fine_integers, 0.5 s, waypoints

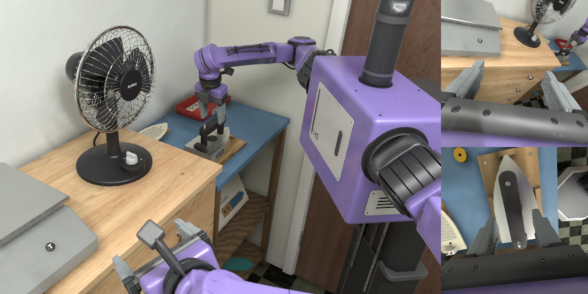R 324 -451 146, -11 -13 -99, -78 63 0, 56. L 511 301 321, 35 -87 -36, -87 -44 22, 94. Base. Camera 495 757 775, -14 -84 -52, -99 13 5
32385,-45095,14566,12899,-26899,1069,5582,51101,30120,32057,18812,-9607,10992,9400,0,0,0

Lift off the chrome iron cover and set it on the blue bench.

31838,-45718,10329,12946,-26901,1097,5582,51110,30116,32056,18812,-9609,10992,9400,-17,0,6
